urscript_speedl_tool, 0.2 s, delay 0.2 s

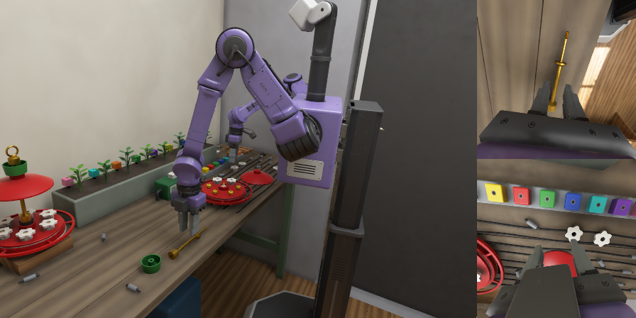R 1 500 1421, -5 100 0, 22 1 98, 54. L -124 521 814, 0 100 0, 88 0 -48, 28. Base. Camera 1381, 2 33 94, 100 -5 0

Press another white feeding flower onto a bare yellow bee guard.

speedl(in_tool([0.003, 0.010, 0.005, 0.01, 0.01, 0.06]), a=5) # right
rq_move(108) # right
speedl(in_tool([0.000, 0.000, 0.000, 0.00, 0.00, 0.00]), a=5) # left
rq_move(180) # left
set_base([0.000, 0.000, 0.00])
